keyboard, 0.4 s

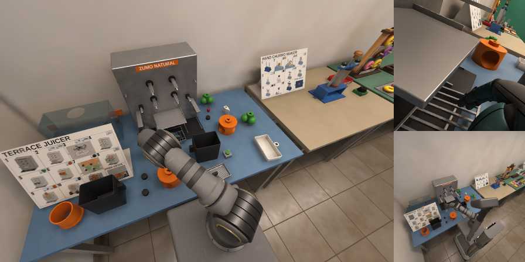R -157 731 545, -8 91 41, 94 -7 33, 80, tips 13 -5 105, 18 83 106, 4 92 105. Base. Camera 784, 0 77 64, 100 0 0

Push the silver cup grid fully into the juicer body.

> d3 f19 s37 i4 j2 x4 thumb -1 0 0 middle 1 -9 1
